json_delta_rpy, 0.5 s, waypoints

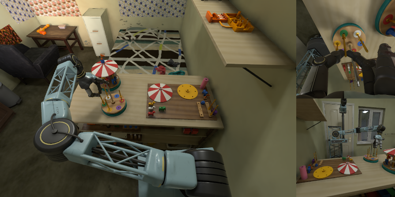R 636 508 195, -1 -29 -96, 94 -32 9, 3, tips 0 -15 176, 30 106 171, 0 11 178, -30 96 176. Camera 14 198 899, 61 -5 -79, -8 -100 0

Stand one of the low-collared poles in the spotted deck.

{"arm": {"position": {"x": 1.9, "y": -0.3, "z": -10.6}, "rotation": {"roll": 0.1, "pitch": 0.0, "yaw": 0.0}, "grip": 0.00, "thumb": {"thumb_x": 0.0, "thumb_y": 7.8, "thumb_z": -2.8}, "index": {"index_x": 0.0, "index_y": 2.1, "index_z": -1.4}, "middle": {"middle_x": 0.0, "middle_y": -12.3, "middle_z": -5.3}, "ring": {"ring_x": 0.0, "ring_y": 0.3, "ring_z": -0.1}}}
